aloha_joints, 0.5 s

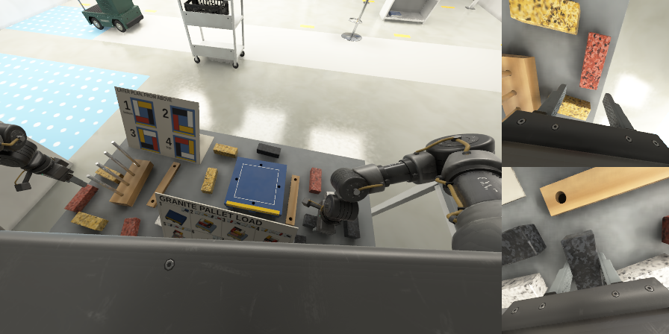R joints 68 38 -121 127 -61 -40 -82, 286 -259 26, 0 0 -100, 97 -26 0, 45. L joints 83 68 -125 50 -54 23 66, 397 744 99, 0 0 -100, 24 97 0, 68. Torso joints 845. Base. Camera 119 2 726, 52 2 -86, 4 -100 0
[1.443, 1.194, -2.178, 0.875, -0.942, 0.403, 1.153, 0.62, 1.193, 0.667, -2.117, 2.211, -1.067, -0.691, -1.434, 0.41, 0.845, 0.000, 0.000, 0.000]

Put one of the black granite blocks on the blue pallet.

[1.340, 1.236, -2.154, 0.878, -0.856, 0.413, 1.184, 0.62, 1.379, 0.529, -2.092, 2.321, -1.204, -0.538, -0.852, 0.32, 0.846, 0.000, 0.000, 0.000]
